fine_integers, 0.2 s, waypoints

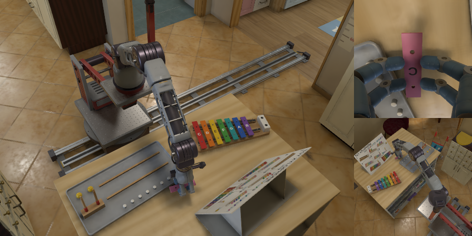R 993 -128 38, 1 0 -100, 97 -25 1, 20, tips 18 -18 130, 18 18 130, -18 18 130, -18 -18 130. Base. Camera 1509 -539 1204, -54 39 -75, 56 83 2
99336,-12823,3802,24810,19174,124,2009,1840,-1823,13018,1842,1786,13035,-1842,1780,13024,-1842,-1824,13028,0,0,0

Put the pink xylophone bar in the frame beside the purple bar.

98572,-8078,4402,26373,17093,56,525,1841,-1120,12619,1842,592,12438,-1842,584,12430,-1842,-621,12429,-2,-2,0
